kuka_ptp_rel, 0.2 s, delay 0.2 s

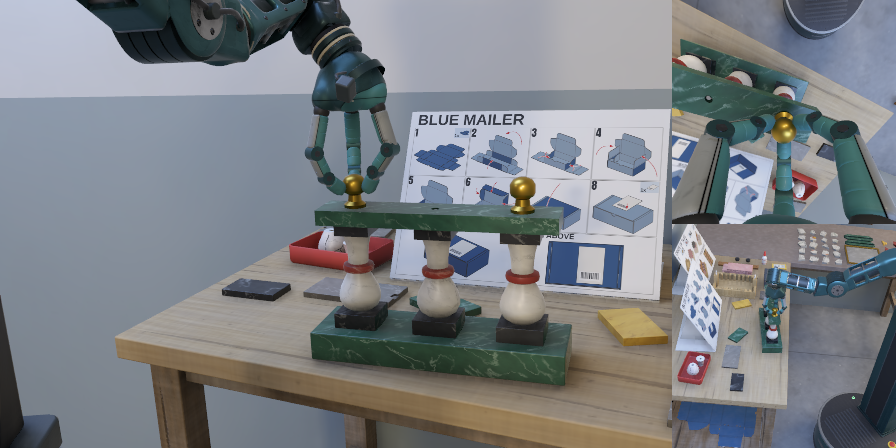R joints 27 50 51 -43 -105 -93, 512 -305 229, -6 1 -100, 57 82 -3, 25, tips 0 -21 151, 18 10 151, -18 10 151. Torso joints 825. Base. Camera -441 -268 428, 97 -1 -25, -3 -100 -6

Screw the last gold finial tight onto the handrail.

PTP_REL {A1 0.13, A2 1.81, A3 -3.94, A4 1.11, A5 -0.10, A6 3.98}
GRIP(11.0)
SET_thumb({thumb_x 0.0, thumb_y -7.1, thumb_z 2.5})
SET_index({index_x 9.7, index_y 5.1, index_z 4.8})
SET_middle({middle_x -10.8, middle_y 5.9, middle_z 4.9})
